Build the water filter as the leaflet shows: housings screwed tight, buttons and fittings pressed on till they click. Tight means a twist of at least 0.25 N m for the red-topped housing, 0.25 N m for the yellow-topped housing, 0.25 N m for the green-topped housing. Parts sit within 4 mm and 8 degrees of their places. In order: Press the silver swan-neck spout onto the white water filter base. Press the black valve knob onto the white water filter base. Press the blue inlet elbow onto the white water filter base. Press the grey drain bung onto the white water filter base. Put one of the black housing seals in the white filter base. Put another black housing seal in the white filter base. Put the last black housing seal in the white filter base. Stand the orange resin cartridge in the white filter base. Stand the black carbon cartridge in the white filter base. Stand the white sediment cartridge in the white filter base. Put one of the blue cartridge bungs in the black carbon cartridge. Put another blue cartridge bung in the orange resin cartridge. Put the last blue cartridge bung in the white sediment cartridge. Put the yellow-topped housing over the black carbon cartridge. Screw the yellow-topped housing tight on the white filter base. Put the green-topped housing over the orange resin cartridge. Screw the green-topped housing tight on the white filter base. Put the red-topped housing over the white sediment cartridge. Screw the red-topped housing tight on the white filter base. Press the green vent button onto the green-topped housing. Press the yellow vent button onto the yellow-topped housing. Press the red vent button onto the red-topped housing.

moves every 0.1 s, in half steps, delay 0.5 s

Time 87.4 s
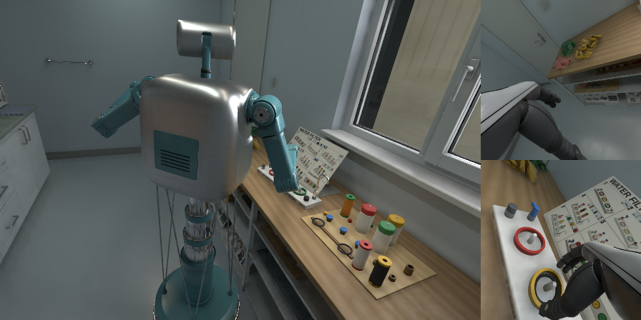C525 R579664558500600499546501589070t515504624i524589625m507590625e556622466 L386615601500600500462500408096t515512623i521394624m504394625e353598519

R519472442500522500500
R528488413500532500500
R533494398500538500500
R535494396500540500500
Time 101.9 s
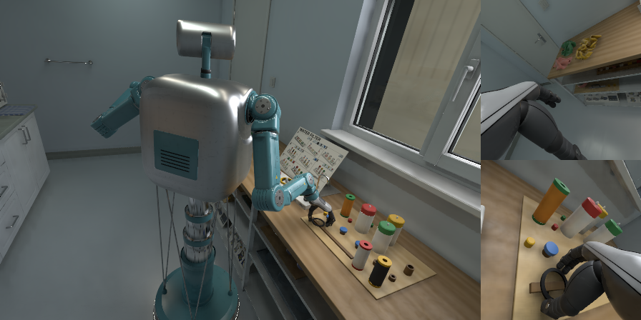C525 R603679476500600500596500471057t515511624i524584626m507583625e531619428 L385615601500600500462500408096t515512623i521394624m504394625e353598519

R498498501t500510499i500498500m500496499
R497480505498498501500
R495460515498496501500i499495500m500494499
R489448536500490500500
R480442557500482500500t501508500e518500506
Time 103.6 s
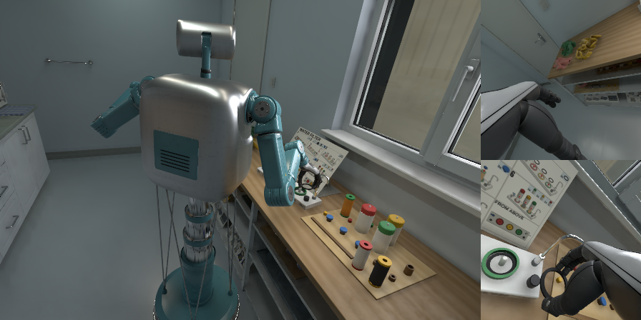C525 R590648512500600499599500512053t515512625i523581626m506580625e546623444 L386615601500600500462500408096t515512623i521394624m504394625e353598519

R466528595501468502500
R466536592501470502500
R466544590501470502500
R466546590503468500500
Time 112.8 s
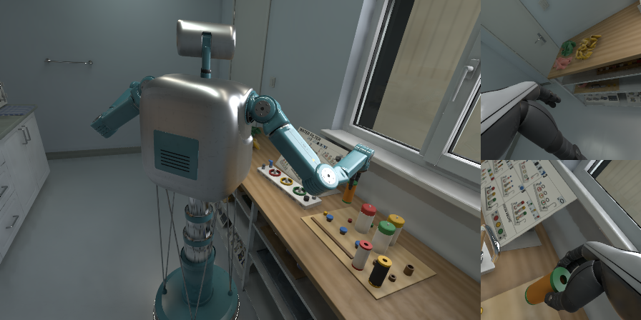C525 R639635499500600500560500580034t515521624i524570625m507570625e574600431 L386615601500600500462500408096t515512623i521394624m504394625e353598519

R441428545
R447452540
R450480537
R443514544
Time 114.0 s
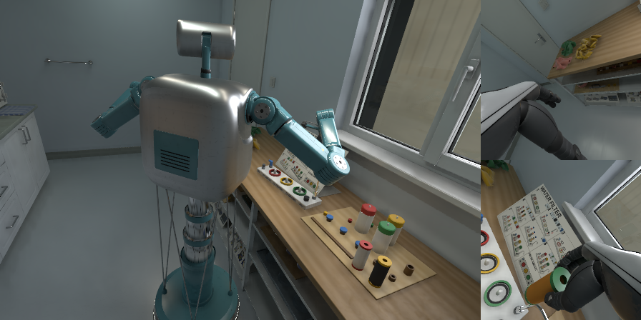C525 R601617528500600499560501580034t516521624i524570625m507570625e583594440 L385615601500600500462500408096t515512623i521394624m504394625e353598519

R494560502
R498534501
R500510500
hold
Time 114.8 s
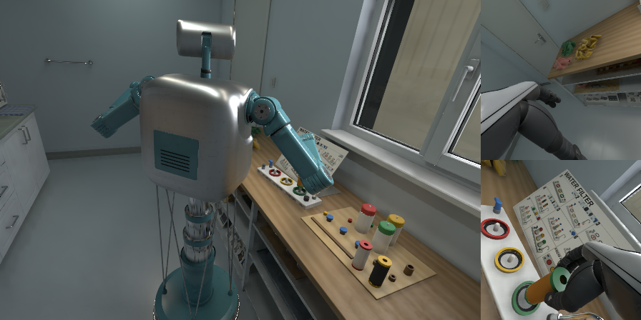C525 R593644534500600499560500580034t516521624i524570625m507570625e574605442 L386615601500600500462500408096t515512623i521394624m504394625e353598519

R501498502
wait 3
R500506500
R500516500
R500528500498500501500
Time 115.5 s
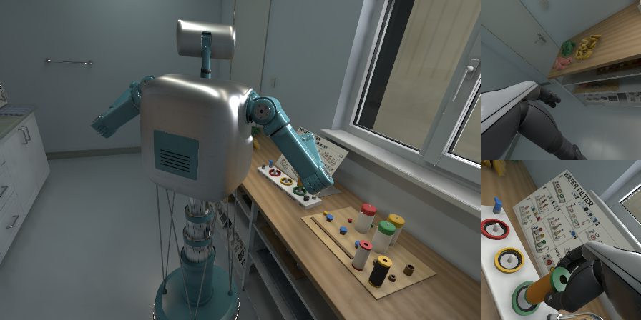C525 R593644534500600500560500580034t516521624i524570625m507570625e574605442 L386615601500600500462500408096t515512623i521394624m504394625e353598519

R500536500
R500532500
R500526500
R500518500
R500512500
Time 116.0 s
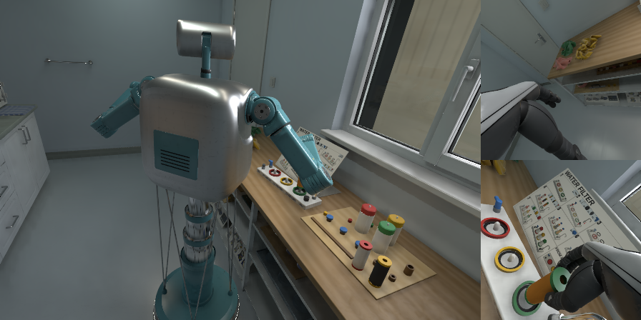C525 R593647534499600499560501580034t516521624i524570625m507570625e573606442 L385615601500600500462500408096t515512623i521394624m504394625e353598519

R500506500t502517496m499494498
hold
hold
hold
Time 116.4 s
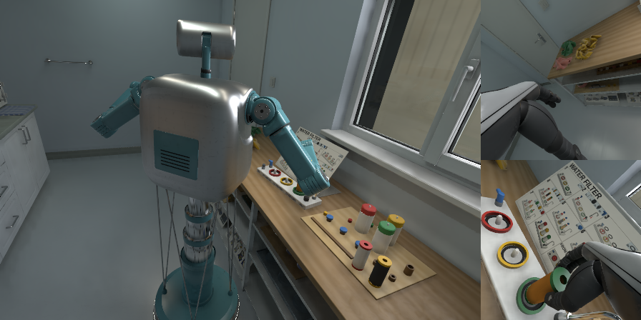C525 R593653534499600499560501580034t516521624i524570625m507570625e571608442 L385615601500600500462500408096t515512623i521394624m504394625e353598519

Rt501508498i499495499m500497499
Rt499500500i500499500m501500500
Rt500499500i500501500m500501500
Rt500499500i500502500m500502500
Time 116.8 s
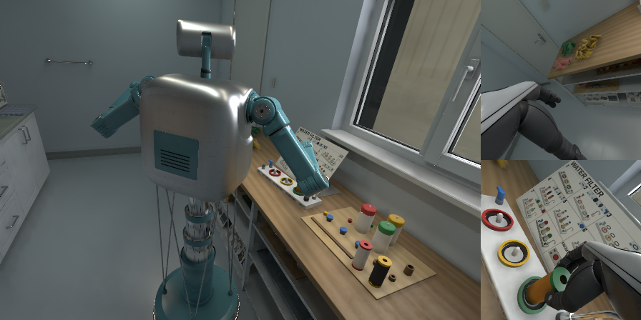C525 R593654534499600499560501580034t516521624i524570625m506570625e571608442 L386615601500600500462500408096t515512623i521394624m504394625e353598519

Rt500499500i500503500m500502500
R500496500t500498500i500503500m500503500
R500478500t500493500i500508500m500509500
R500454500
R500430497t500496500
R502418496
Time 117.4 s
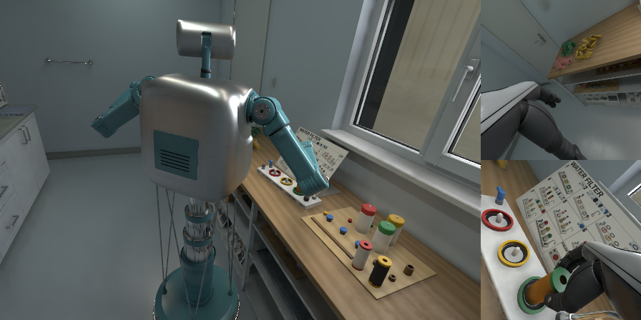C525 R593654534499600499560501580039t515519624i524573625m506572625e571608442 L385615601500600500462500408096t515512623i521394624m504394625e353598519

R505426488
R510446475500504500500
R520470446500510500500
R529486417500512500500
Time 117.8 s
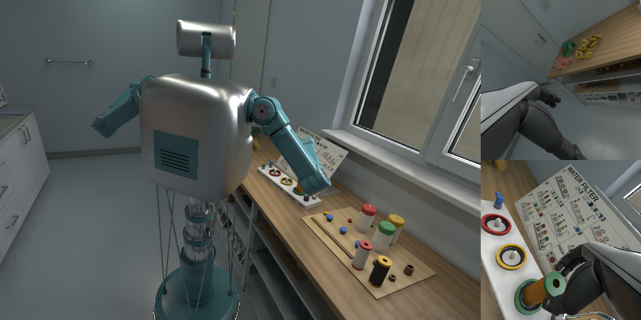C525 R593645534500600499560501580053t515513624i524580625m506580625e574606442 L385615601500600500462500408096t515512623i521394624m504394625e353598519

R534494402500514500500
R536494401498516501500
R536494401498516501500
R536494401499516498500
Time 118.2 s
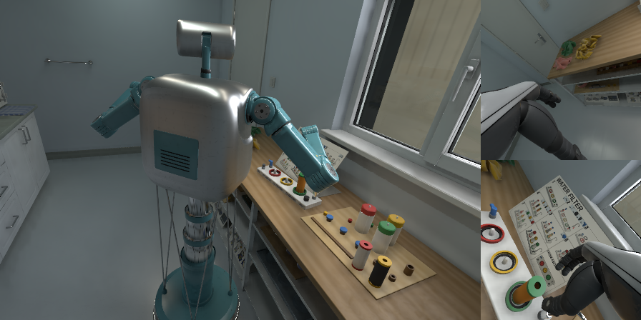C525 R596633528500600500563500578053t515513624i524580625m506581625e577601438 L385615601500600500462500408096t515512623i521394624m504394625e353598519

R535496399499516498500
R535496399499514498500
R535496399500514500500
R536496401500516500500
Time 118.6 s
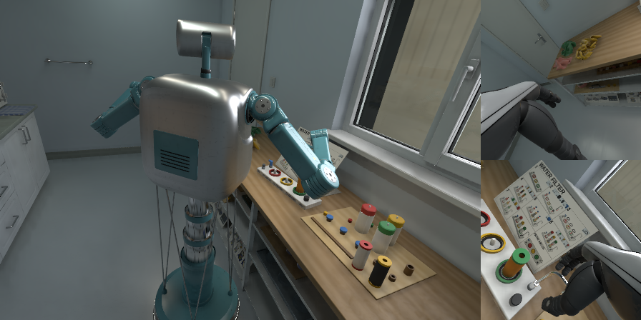C525 R603631507499600500571501571053t515513624i524580625m506581625e567598421 L385615601500600500462500408096t515512623i521394624m504394625e353598519

R535500399497516500500
R533502398497516500500
R532506399500516500500e450514490
R528512400500516500500e452520499
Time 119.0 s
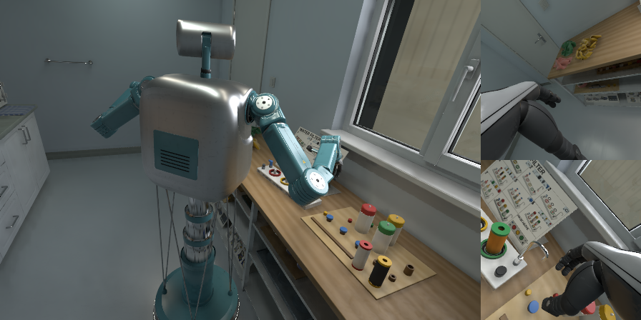C525 R611630485500600500578500563053t515513624i524580625m506581625e554596409 L385615601500600500462500408096t515512623i521394624m504394625e353598519

R525518400500516500500
R525522397499516498500
R525522397499514498500e475506498
R525522400500514500500e482520510
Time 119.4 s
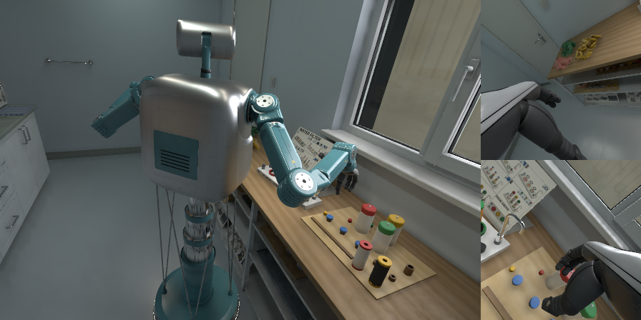C525 R618630463500600500585500553053t515513624i524580625m506581625e543595404 L385615601500600500462500408096t515512623i521394624m504394625e353598519

R523522401500516500500
R525524400499516498500
R525524400499514498500
R523524401500514500500
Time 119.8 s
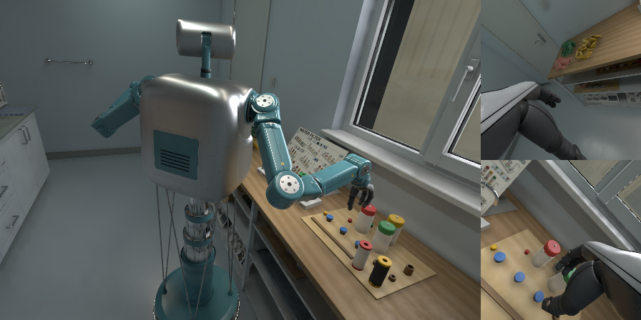C525 R623634441500600500590500543053t515513624i524580625m506581625e536596403 L385615601500600500462500408096t515512623i521394624m504394625e353598519

R523526407498514501500
R521530416497512500500
R515534440499510498500
R507534465
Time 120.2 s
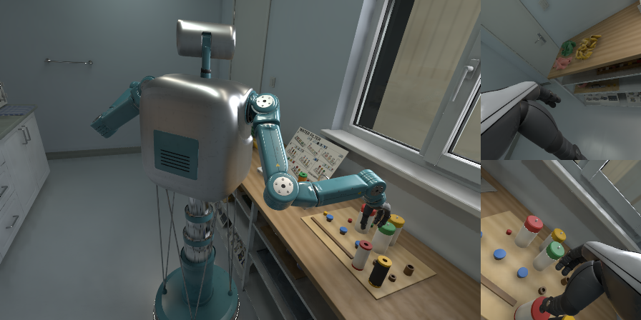C525 R628639420500600501594500533053t515513624i524580625m506581625e535597404 L385615601500600500462500408096t515512623i521394624m504394625e353598519

R504522486
R502506496
R500500500
hold
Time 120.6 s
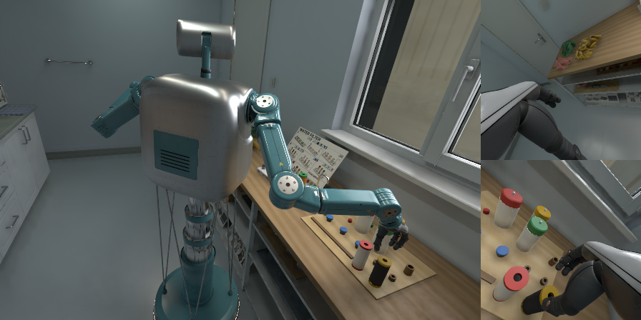C525 R632646402500600501597500524053t515513624i524580625m506581625e539596404 L386615601500600500462500408096t515512623i521394624m504394625e353598519

R500504500
R499520498
R497536500497502500500
R497542500
R497538500
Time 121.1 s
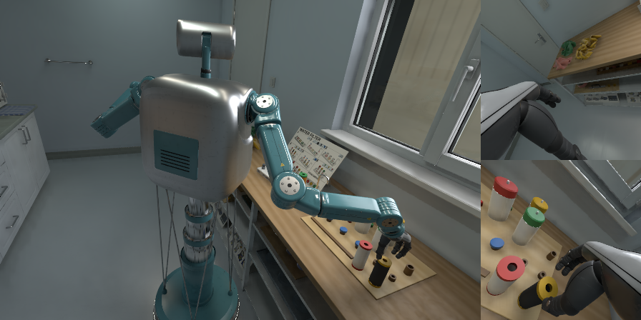C525 R633649400500600501597500524053t515513624i524580625m506581625e540597404 L385615601500600500462500408096t515512623i521394624m504394625e353598519

R500528500
R500520500
R500512500
hold
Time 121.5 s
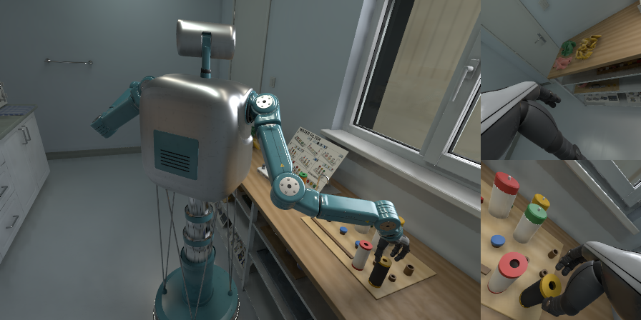C525 R632654400500600499597500523053t515513624i524580625m506581625e540599406 L385615601500600500462500408096t515512623i521394624m504394625e353598519

R500500500
hold
Rt500504500i500497500m500497500
Rt500507500i500495500m500495500
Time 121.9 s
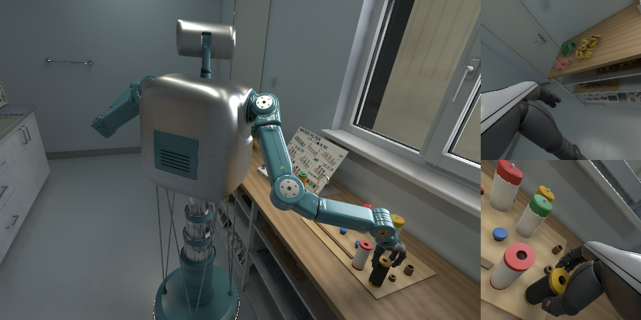C525 R632659400500600499597500523053t515513624i524580625m506581625e540601408 L386615601500600500462500408096t515512623i521394624m504394625e353598519

hold
Rt500505500i500495500m500495500
Rt500504500i500495500m500495500
Rt500504500i500495500m500495500
Rt499500500i500495500m500495500
Rt500499500i499500500m500495500
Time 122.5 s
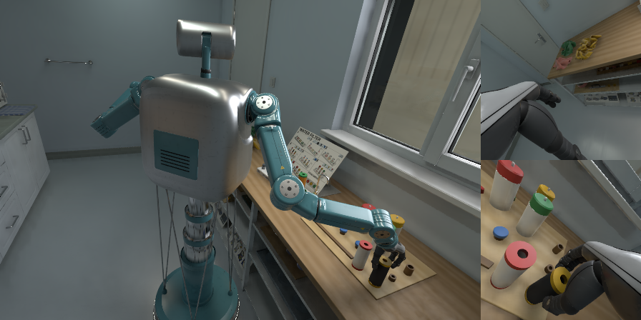C525 R632660400500600499597500523045t515517624i524577625m506577625e540601408 L385615601500600500462500408096t515512623i521394624m504394625e353598519

Rt500504499i499498499m500499499
Rt501512498i499496499m500498499
Rt501517497i499494499m500496498
Rt501512498m500496499
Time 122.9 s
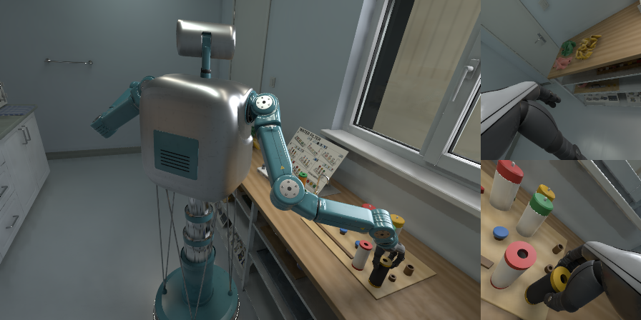C525 R632660400500600499597500523037t515520625i524572626m506572625e540601408 L385615601500600500462500408096t515512623i521394624m504394625e353598519

hold
Rm500495499
R500496500
R500474500
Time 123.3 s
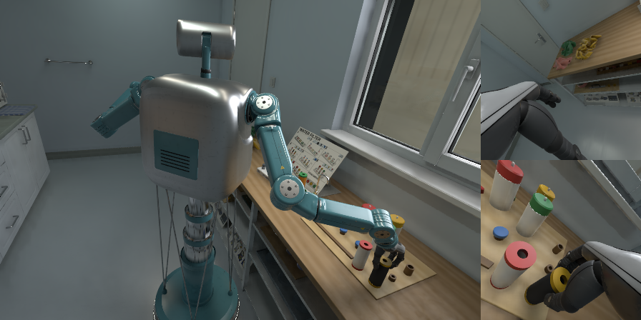C525 R632660400500600499597500523035t515521624i524571625m506571625e540601408 L385615601500600500462500408096t515512623i521394624m504394625e353598519

R500448500
R500426500
R498410501t501512498i500493499
R500398506t501513497i499492498m500494498e495470478
R499398508t501515497i499491498m500493498e502484490
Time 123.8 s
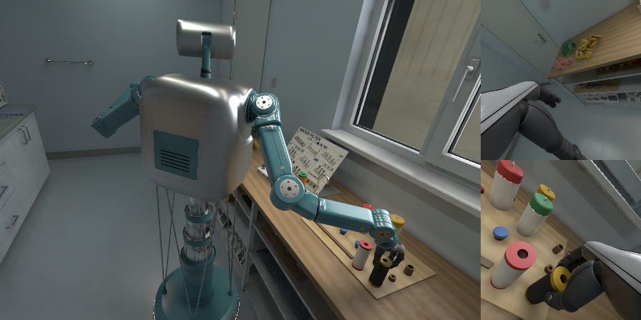C525 R632659400500600499597500523035t515522624i524572625m506571625e540600407 L386615601500600500462500408096t515512623i521394624m504394625e353598519

R497420515e505492496
R495446528500498500500t501516497
R490474559500494500500
R483492588501492502500
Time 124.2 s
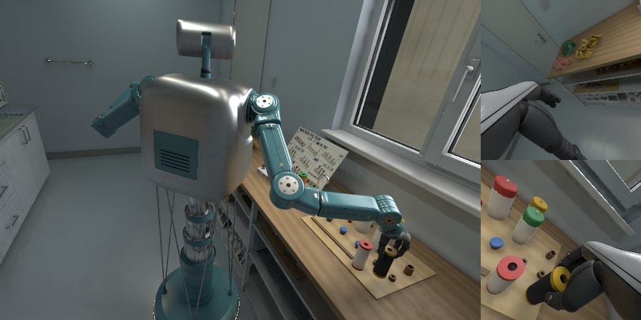C525 R632642400500600499597500523035t515522624i524571625m506571625e538594402 L386615601500600500462500408096t515512623i521394624m504394625e353598519

R479502605501490502500
R479502608500490500500
R479500608502490499500
R479500608503490500500
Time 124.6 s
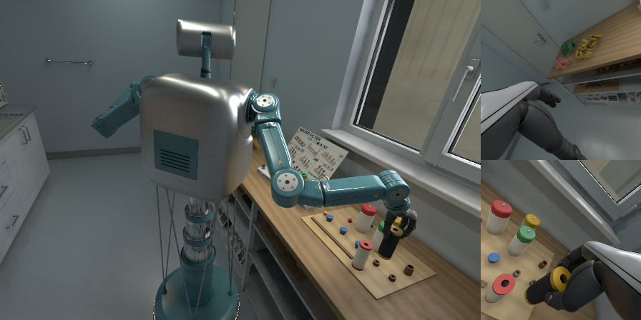C525 R631627405501600499597500524034t515522624i524571625m506571625e538593401 L386615601500600500462500408096t515512623i521394624m504394625e353598519

R479502608501490502500
R479500608500490500500
R478500606500490500500
R476500605500490500500
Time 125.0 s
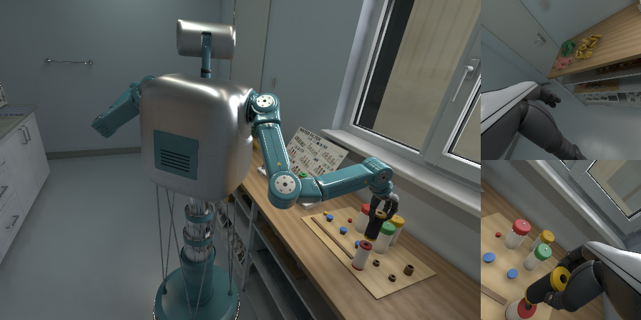C525 R627627427501600499595500531034t515522625i524571625m506571625e537597404 L386615601500600500462500408096t515512623i521394624m504394625e353598519

R475498606501488502500
R472496606501490502500
R469494605500490500500
R468494604502490499500
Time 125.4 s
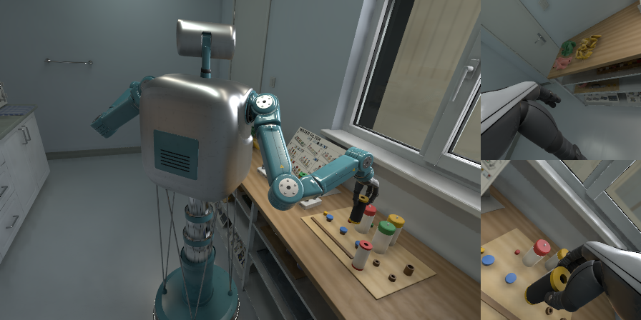C525 R622627450501600499593500537034t515522625i524571625m506571625e541601408 L386615601500600500462500408096t515512623i521394624m504394625e353598519

R464494602503490500500
R462494601501490502500
R461492602500490500500
R460490600500490500500e566490549
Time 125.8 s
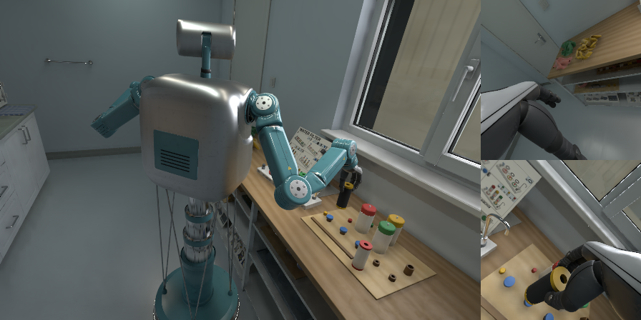C525 R617627473500600499590500544034t515522625i524571625m506571625e550604414 L386615601500600500462500408096t515512623i521394624m504394625e353598519

R457490600500490500500e567488556
R456490599501490502500e560494567
R453488598501490502500e552500579
R453488598501490502500
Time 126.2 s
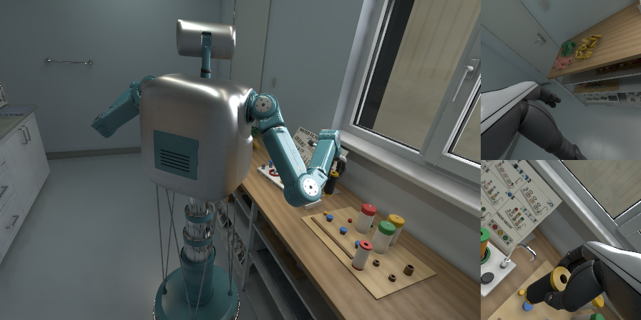C525 R609626495500600499586500550034t515522625i524571625m506571625e561605424 L385615601500600500462500408096t515512623i521394624m504394625e353598519

R453488598501488502500
R451488597500488500500
R451486597502490499500
R451486597503490500500
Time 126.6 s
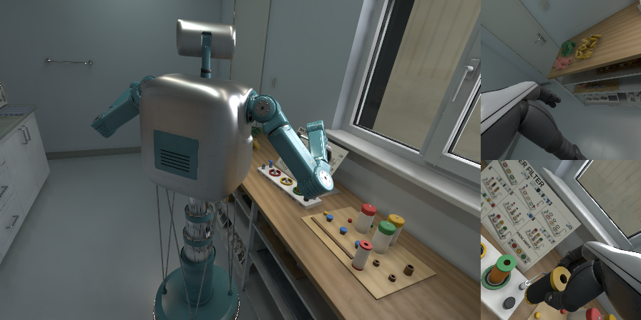C525 R600624517501600499583500557034t515522625i524571625m506571625e574604438 L386615601500600500462500408096t515512623i521394624m504394625e353598519

R453488590501490502500
R461496578501490502500
R475526551
R485558526
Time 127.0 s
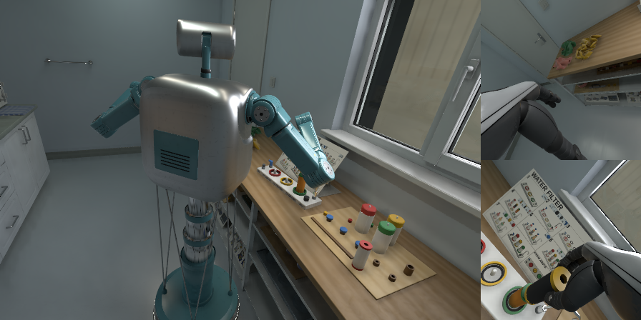C525 R590622538501600498578500563034t515522625i524571625m506571625e579606460 L386615601500600500462500408096t515512623i521394624m504394625e353598519

R495582510
R498590504
R498580501502498499500
R499562498
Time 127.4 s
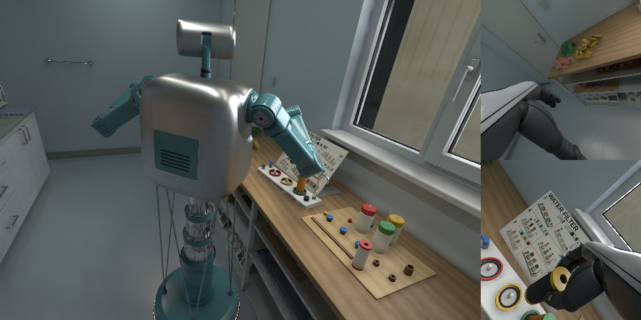C525 R581621556500600499574500568034t515522625i524571625m506571625e575608476 L385615601500600500462500408096t515512623i521394624m504394625e353598519

R499534498
hold
R500500500
hold
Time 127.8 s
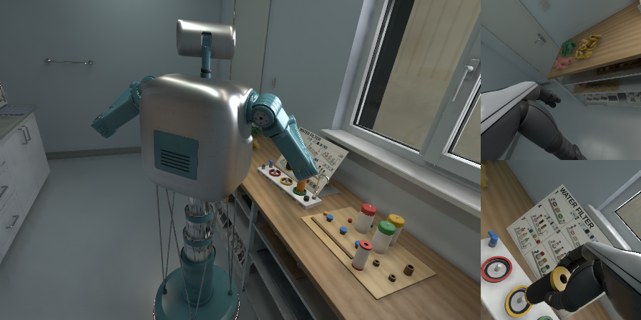C525 R580638558500600499573500568034t515522625i524571625m506571625e571612472 L386615601500600500462500408096t515512623i521394624m504394625e353598519

hold
R499506498
R497514497
R499526498
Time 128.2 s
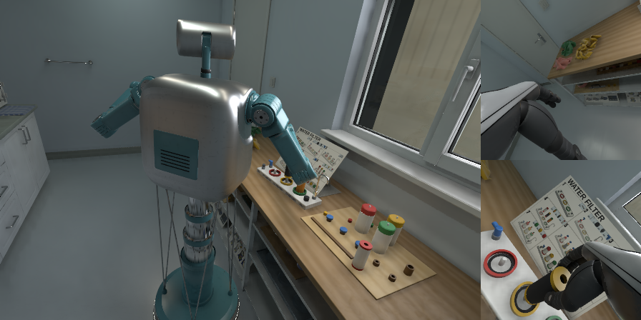C525 R580644558501600500573500568034t515522625i524571625m506571625e570613470 L386615601500600500462500408096t515512623i521394624m504394625e353598519

R500534500
R500534500
R499526498
R500518500
R500512500
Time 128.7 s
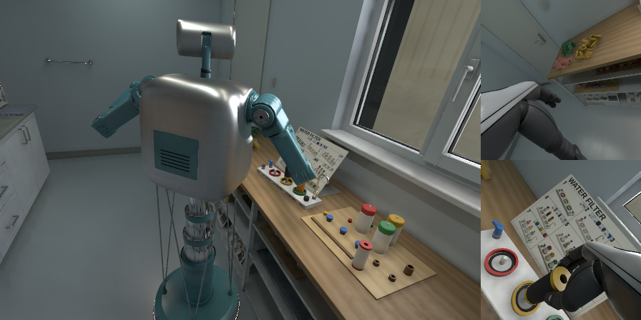C525 R579646558501600500573500568034t515522625i524571625m506571625e569614469 L386615601500600500462500408096t515512623i521394624m504394625e353598519

hold
hold
hold
R500500500t500508499i500496500m500497499
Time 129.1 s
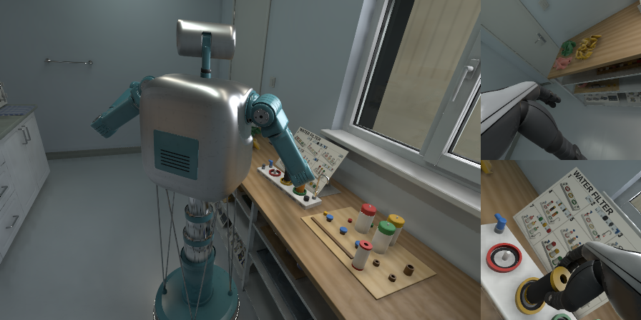C525 R579653558501600500573500568034t515522625i524571625m506571625e567615468 L386615601500600500462500408096t515512623i521394624m504394625e353598519

R500500500501502502500t500499500i500499500m500499500
Ri500501500m500501500
Rt500499500i500502500m500502500
Rt500499500i500503500m500503500
R499496498t500498500i500503500m500503500
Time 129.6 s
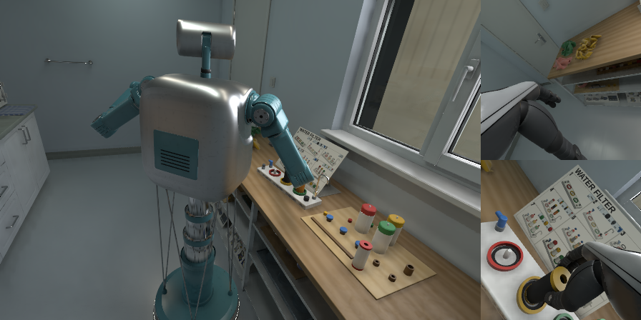C525 R580654558501600500573500568035t515521625i524571625m506571625e567615468 L386615601500600500462500408096t515512623i521394624m504394625e353598519

R500476500t500492500i500508500m500508500
R502452499t500493500i500506500
R502428493t500495500e525482508
R504416486
R509428474497502500500
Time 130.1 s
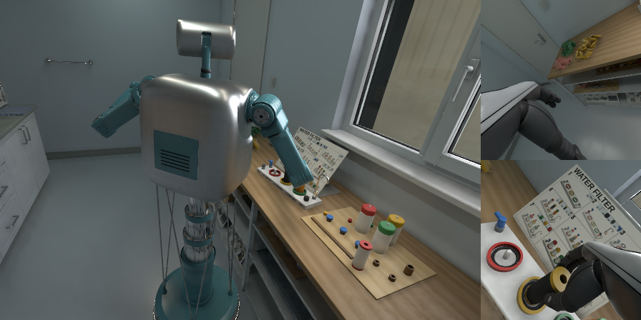C525 R579654558500600500574500568040t515519625i524574626m506573625e567615468 L385615601500600500462500408096t515512623i521394624m504394625e353598519

R511450461497504500500
R517480443500506500500
R521504426500508500500
R527520411500510500500
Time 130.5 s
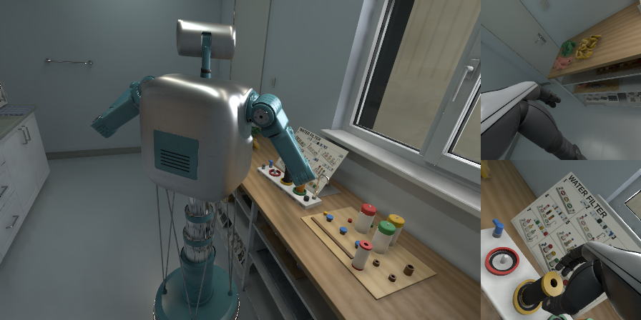C525 R580642557500600501574499568053t515512625i524580626m506581625e571612469 L385615601500600500462500408096t515512623i521394624m504394625e353598519

R529526402498510501500
R529528396498510501500
R531528395500512500500
R532528396500512500500
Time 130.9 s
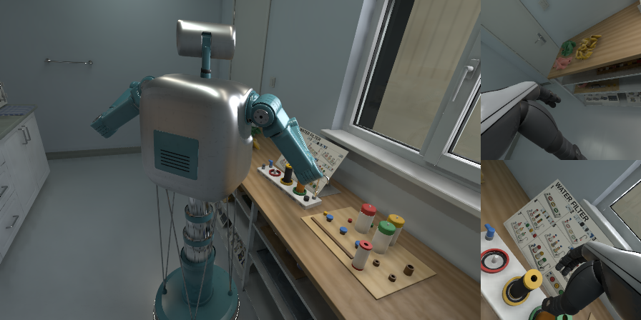C525 R583634547500600500576500565053t515512625i524580626m506581625e574610459 L385615601500600500462500408096t515512623i521394624m504394625e353598519

R531528397500512500500
R529528396497512500500
R529524393497512500500
R532520393499512498500
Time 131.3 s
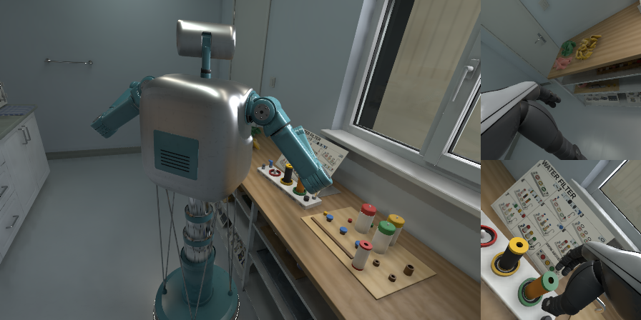C525 R589639525500600500580500559053t515512625i524580626m506581625e573603435 L386615601500600500462500408096t515512623i521394624m504394625e353598519

R534516392500512500500
R535512393500512500500e422480446
R535508393499512498500e409502462
R534502395499512498500e410514477
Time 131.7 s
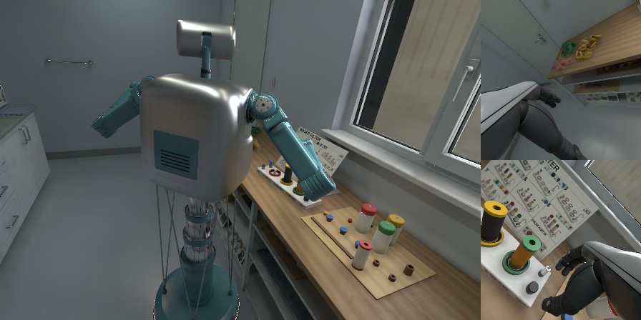C525 R595645503499600500585500552053t515512625i524580626m506581625e563596415 L385615601500600500462500408096t515512623i521394624m504394625e353598519

R535498393498512501500e419518488
R536494395500512500500e432518498
R536494395500512500500e446518504
R536492395499510498500e457522511
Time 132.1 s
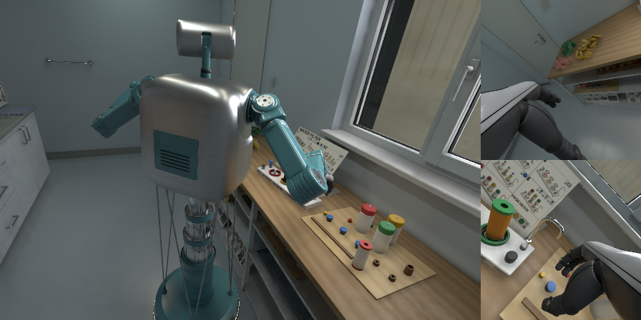C525 R603648480500600501589500545053t515512625i524580626m506581625e546591403 L386615601500600500462500408096t515512623i521394624m504394625e353598519

R536492395499510498500e470524515
R536492395498512501500e485520513
R536494398498512501500e498510507
R534498405500510500500e509496498
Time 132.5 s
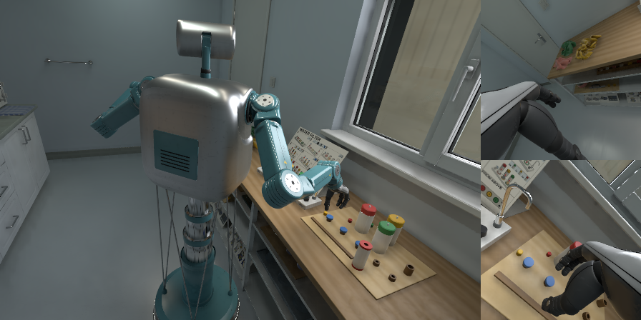C525 R610647457499600501593500537053t515512625i524580626m506581625e531595401 L385615601500600500462500408096t515512623i521394624m504394625e353598519

R531504413499510498500
R522516436
R511526464497504500500
R504518486
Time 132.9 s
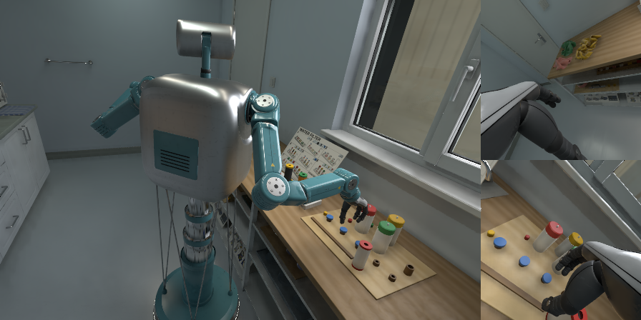C525 R618645435499600501596501529053t515512625i524580626m506581625e527598404 L385615601500600500462500408096t515512623i521394624m504394625e353598519

R502506496
hold
hold
R503520503
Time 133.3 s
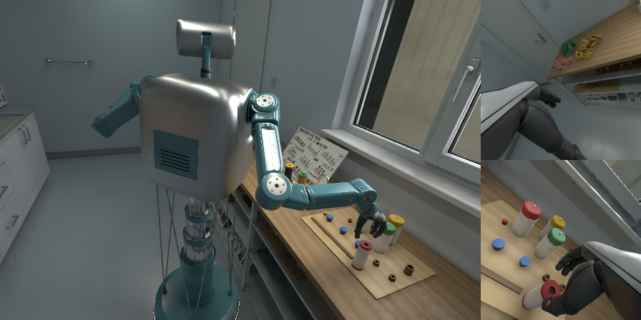C525 R623648419499600501597500523053t515512625i524580626m506581625e529597403 L385615601500600500462500408096t515512623i521394624m504394625e353598519

R504538505502500499500
R504542505
R503536500
R500528500
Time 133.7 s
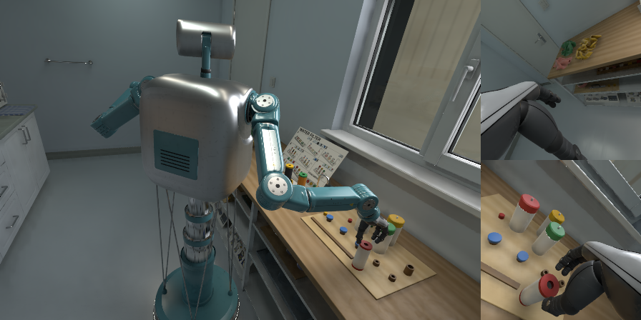C525 R624649417499600500597501523053t515512625i524580626m506581625e530597403 L385615601500600500462500408096t515512623i521394624m504394625e353598519

R500520500
hold
hold
R500500500
